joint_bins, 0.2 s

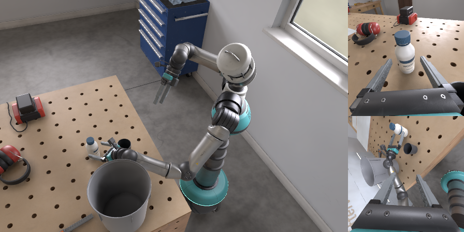R joints 93 12 -61 108 -95 83 113, 340 153 1220, 21 57 -80, -21 -77 -61, 58. L joints 19 38 2 83 -121 45 -26, 583 366 983, 88 -18 -45, -20 -98 -1, 80. Torso joints 304. Camera 85 963 2094, 14 -64 -75, -95 -30 8

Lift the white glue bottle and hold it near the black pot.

128 128 128 128 128 128 128 185 148 120 117 100 130 121 114 255 128
